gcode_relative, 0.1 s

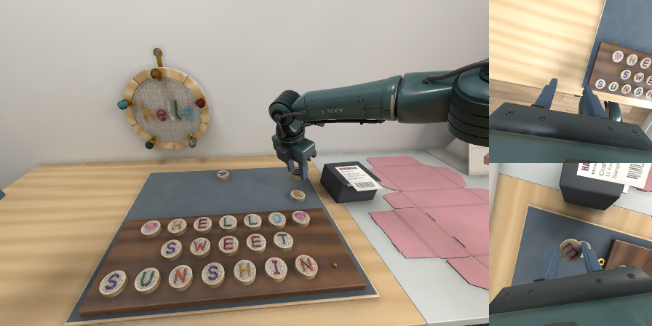R 582 -195 88, 16 -31 -94, -87 -49 1, 40. L 352 360 231, 14 0 -99, 0 -100 0, 50. Base. Camera 119 -7 413, 85 -6 -53, -7 -100 0

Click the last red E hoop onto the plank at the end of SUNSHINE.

T1 G91 G1 X-12.8 Y-0.5 Z0.2 A-0.3 B0.0 C-7.4 S29.6
